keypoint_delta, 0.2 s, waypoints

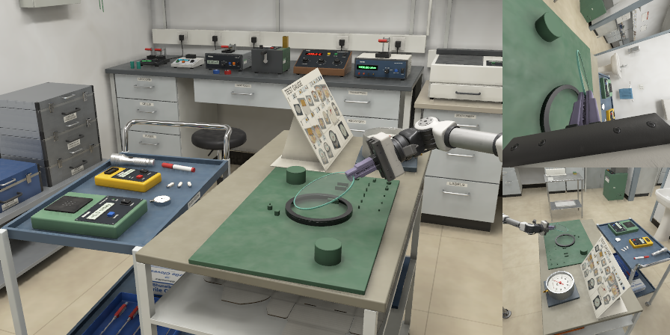R 240 489 1261, -89 41 -21, -42 -91 1, 2. Base. Camera 632, -1 35 94, 100 2 0

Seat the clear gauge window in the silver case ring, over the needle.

R517494518500508526502517527 B500500500
